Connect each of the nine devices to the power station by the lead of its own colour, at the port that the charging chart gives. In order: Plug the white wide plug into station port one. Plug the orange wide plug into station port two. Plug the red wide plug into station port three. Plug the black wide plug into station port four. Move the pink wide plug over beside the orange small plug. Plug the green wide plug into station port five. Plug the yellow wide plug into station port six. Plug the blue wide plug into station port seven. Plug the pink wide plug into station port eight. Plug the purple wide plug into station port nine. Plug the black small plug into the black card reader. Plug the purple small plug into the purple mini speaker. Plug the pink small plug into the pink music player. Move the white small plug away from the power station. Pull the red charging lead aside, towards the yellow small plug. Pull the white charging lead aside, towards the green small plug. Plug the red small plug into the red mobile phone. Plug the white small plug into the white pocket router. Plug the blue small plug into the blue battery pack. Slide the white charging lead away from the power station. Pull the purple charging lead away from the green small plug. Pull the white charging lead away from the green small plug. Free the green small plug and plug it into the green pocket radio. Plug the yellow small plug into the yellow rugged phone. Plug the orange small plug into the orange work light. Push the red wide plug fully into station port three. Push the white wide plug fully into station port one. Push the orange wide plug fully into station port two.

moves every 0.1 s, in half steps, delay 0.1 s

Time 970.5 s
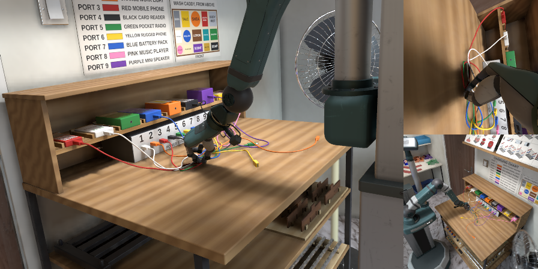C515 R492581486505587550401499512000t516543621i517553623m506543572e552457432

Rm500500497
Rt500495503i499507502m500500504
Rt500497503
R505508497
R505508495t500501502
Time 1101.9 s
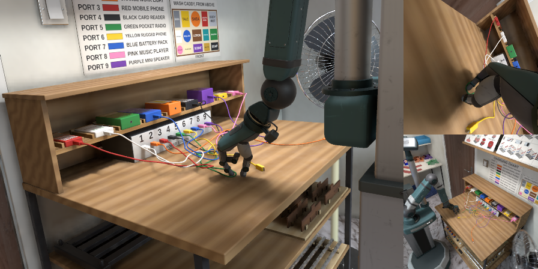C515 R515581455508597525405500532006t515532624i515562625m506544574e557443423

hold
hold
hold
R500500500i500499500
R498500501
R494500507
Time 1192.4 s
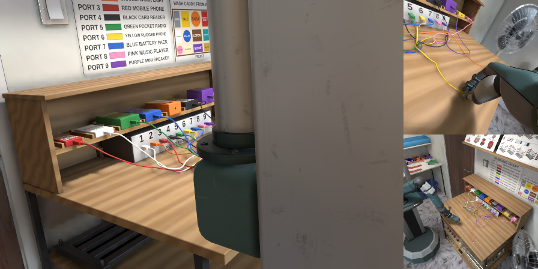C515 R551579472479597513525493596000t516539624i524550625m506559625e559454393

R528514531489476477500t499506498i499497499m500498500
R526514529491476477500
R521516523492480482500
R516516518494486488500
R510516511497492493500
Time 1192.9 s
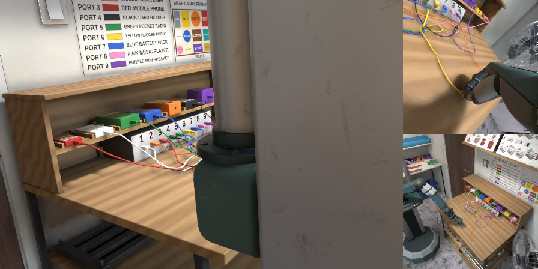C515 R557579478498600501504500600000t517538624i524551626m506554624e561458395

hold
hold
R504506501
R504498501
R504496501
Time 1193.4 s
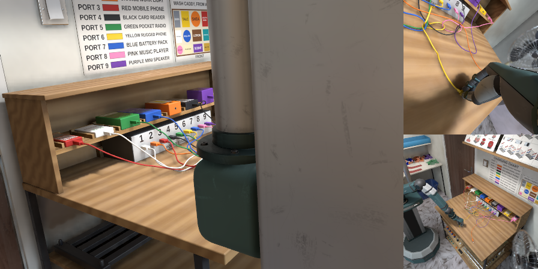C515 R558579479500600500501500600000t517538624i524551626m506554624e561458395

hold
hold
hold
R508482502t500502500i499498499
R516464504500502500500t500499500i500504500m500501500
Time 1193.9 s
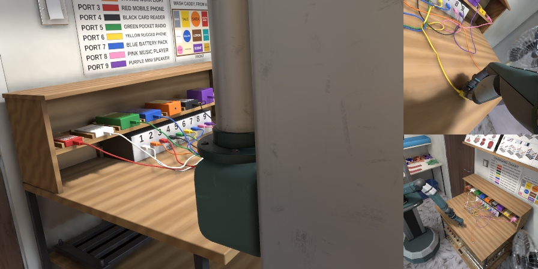C515 R558578479500600500501500600000t515542623i524550625m506554624e561457394

R519454505500504500500t500491501i500510500m500507501
R518458504500504500500t500488501i501512501m500510501
R512474503i500511500
Rt500494500
hold
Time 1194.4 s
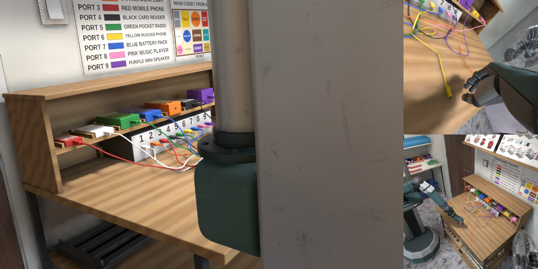C515 R562569480500600500504500600017t515531624i524563626m506563625e563452391

R500500498
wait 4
R500500500
hold
hold
R494510499501504502500t500494500i500505500m500505500
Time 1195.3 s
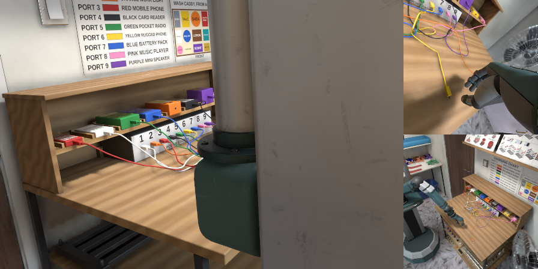C515 R562569480500600500504500600019t515530624i524565625m506564625e563452391

R486520497503508507500
R476534496506510512500
R472540496507512512500
R474540496506510512500
R479534495
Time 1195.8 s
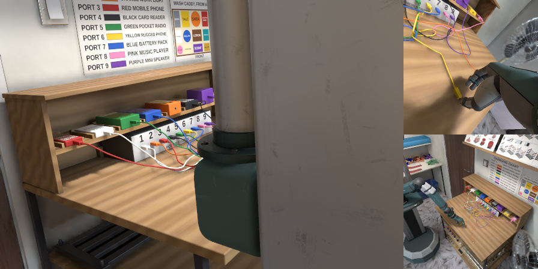C515 R556577479491600504512497599030t515524624i524569625m506569625e561456394

R484524496
R490516498
hold
R500502500500500500500
hold
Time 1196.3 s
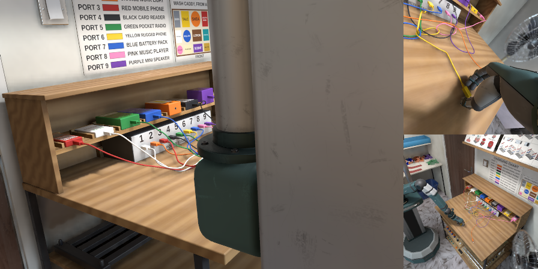C515 R554581479490599505512497599030t515524624i524569625m506569625e560459395

Rt500504500i500496500m500495500
hold
Ri500496500
Rt500503500i500495500m500495500
Rt500503500m500495500
Ri500495500m500495500
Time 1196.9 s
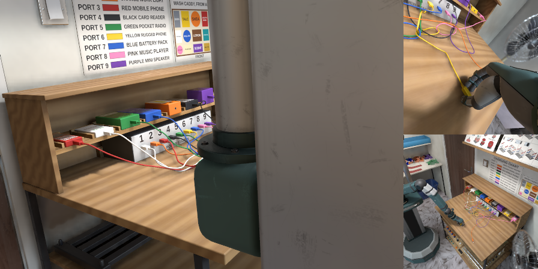C515 R554581479490599505512497599018t515529624i524563625m506562625e560459395

Rt500503500i500495500m500495500
Rt500503500i500495500m500495500
Rt500503500i500495500m500495500
Rt500503500i500495500m500495500
Rt500499500i500499500m500495500
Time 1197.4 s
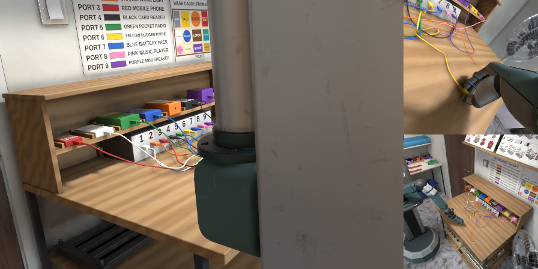C515 R554581479490599505512497599009t515532624i524557626m506555625e560459395

Rt500501500i499498499m500500499
Rt501507498i499496498m500499498
Rt501513497i499494498m500498498
Rt502514496i499494498m500496498
Rm500495498
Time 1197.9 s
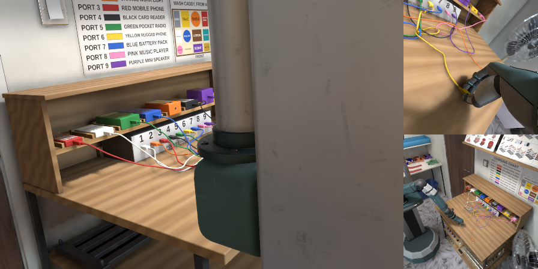C515 R554581479490599504512497599006t515534624i524556625m506554625e560459395

Ri498493498m499494498
hold
hold
R507500506500502500500t502514496m500493497
R516498512t502514495i499492497
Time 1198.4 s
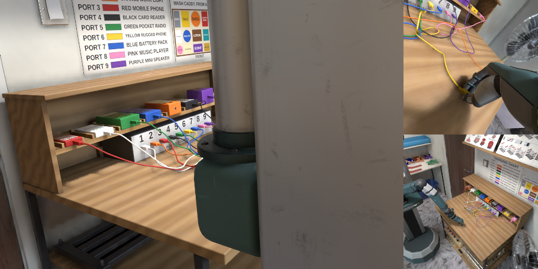C515 R555581479490599505513497599005t515534624i524555626m506554625e560459395

R525496518500504500500
R528494521500506500500
R530496521500506500500
R530498521500506500500
R530498521
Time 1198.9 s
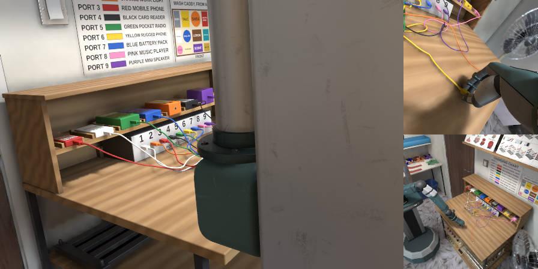C515 R562580485490599505517497598005t515534624i525555625m507554625e563461397

R528498519502504500500
R528500519502504500500
R528500519500504500500
R523500516500504500500
R518498510
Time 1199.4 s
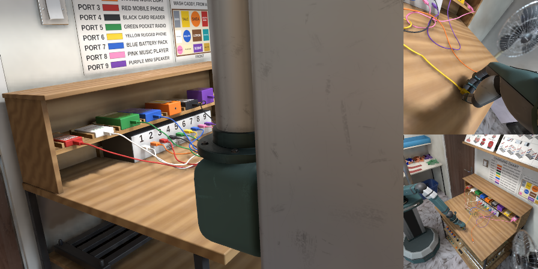C515 R568580490490599505521497598005t515534624i525555625m507554625e566464398

R511498505
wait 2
R500500500
R502500500
R509500504500502500500
R519498508
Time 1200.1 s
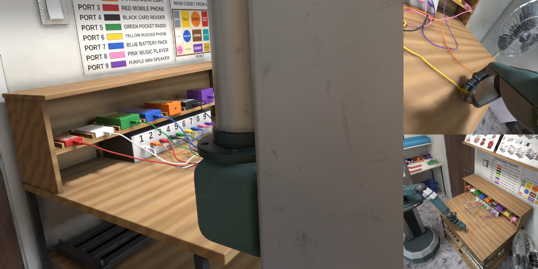C515 R570580491491599506522496598005t515534624i525555625m507554625e567465398

R522498511500504500500
R522498511500504500500
R522500511500504500500
R522498511
R522498509500504500500
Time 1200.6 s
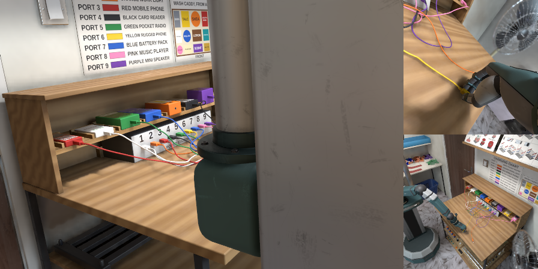C515 R575580493491599506525497597005t515534624i525555625m507554625e569467399

R522498509
hold
R506500501
Ri498494498m499492496
hold
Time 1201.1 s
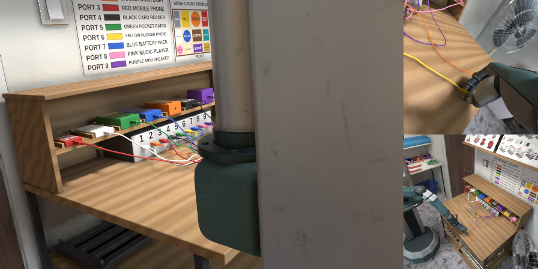C515 R579579495491599506526497596005t515534624i525555625m507554625e571468399

R500500500
hold
hold
hold
hold
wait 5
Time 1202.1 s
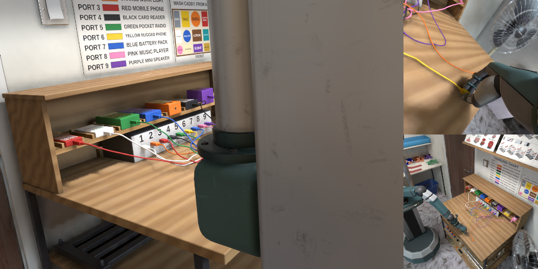C515 R578579495491599506526497596005t515534624i524555626m507554625e571469399

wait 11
R511498496500502500500
R523498491500504500500
R527498488500506500500
R527498488
R527498490500504500500
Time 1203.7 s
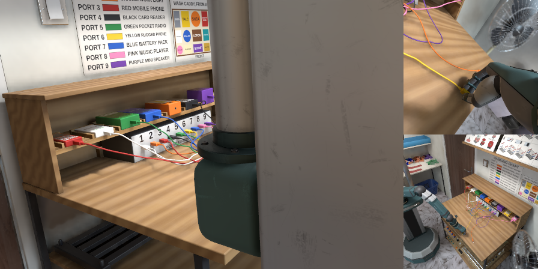C515 R583579493491599506529497596005t515534624i524555626m507554625e573467398

R527498490500504500500
R518498492500504500500
hold
hold
R502500500
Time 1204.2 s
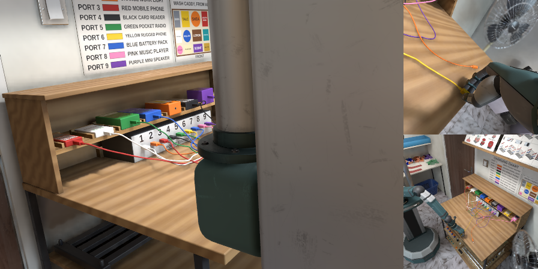C515 R587579492491599506531497595005t515534624i524555626m507554625e575466397

hold
hold
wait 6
Rt503514496m499491495
hold
hold
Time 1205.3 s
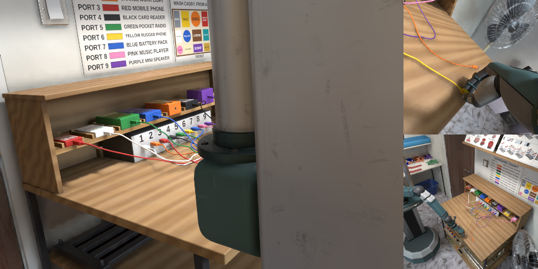C515 R587579492491599506531497595005t516534624i524555626m507553625e575466397

hold
hold
hold
hold
hold
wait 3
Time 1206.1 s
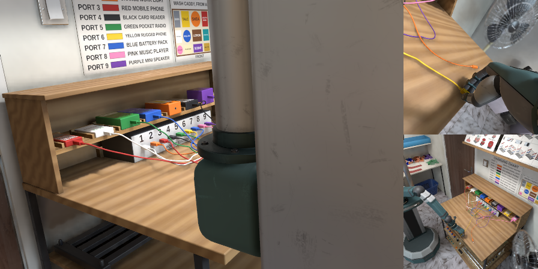C515 R587579492491599506531497595005t516534624i524555626m507553625e575466397

R511500498500502500500
R519498496
R526498496500504500500
R525498498500504500500
R525498498500504500500
R526498496500504500500
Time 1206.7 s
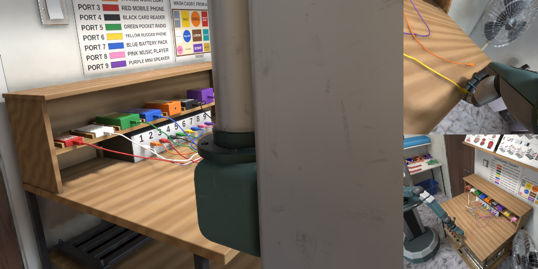C515 R592578491491599507534497594005t516534624i524555626m507553625e577466397

R517498498
hold
hold
Rt501514495m498493496
hold
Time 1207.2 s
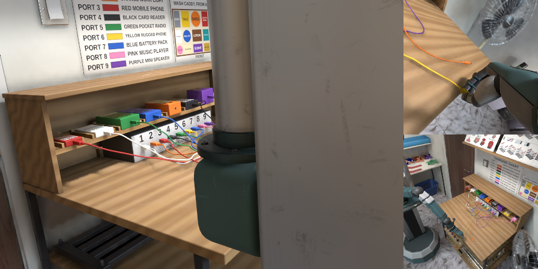C515 R595578491491599507535497594005t516534624i524555626m507553625e578466397

hold
hold
hold
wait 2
R507498496500502500500m500494497
R514496491
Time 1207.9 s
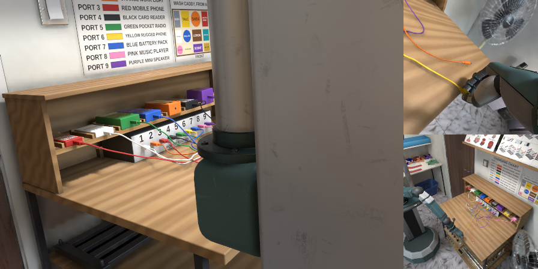C515 R595578491491599507536497593005t515534624i524555626m506553625e578466397

R517494488500504500500
R517494488
R519494490500504500500
R517496490
R510498492
